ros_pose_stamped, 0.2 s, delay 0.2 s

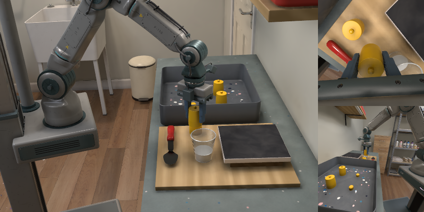R 487 -310 115, 1 0 -100, 54 -84 0, 45. Base. Camera 97 -1356 734, 22 86 -46, 96 -28 -6
pose: {position: {x: 0.4868, y: -0.3101, z: 0.1150}, orientation: {x: -0.959, y: -0.283, z: -0.004, w: 0.001}}
gripper: {position: 0.0447}
base: {forward: 0.0000, left: 0.0000, turn_left: 0.000}

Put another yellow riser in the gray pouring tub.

pose: {position: {x: 0.5176, y: -0.2203, z: 0.1342}, orientation: {x: -0.959, y: -0.284, z: -0.002, w: 0.002}}
gripper: {position: 0.0347}
